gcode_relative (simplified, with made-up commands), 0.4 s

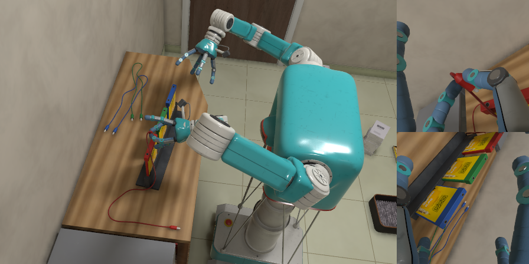R 435 -187 279, 30 70 -64, 92 -4 39, 126, tips 0 -73 123, 72 0 123, 0 72 123, -72 0 123. L 515 121 265, 96 21 -17, 21 -98 0, 6, tips 0 9 122, 75 0 122, 0 -10 121, -76 0 122. Base. Camera 286 829 1196, 7 -62 -78, -98 -19 6

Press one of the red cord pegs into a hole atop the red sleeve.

T2 G91 G1 X5.3 Y12.1 Z-31.5 A0.0 B0.0 C0.0 S0.0
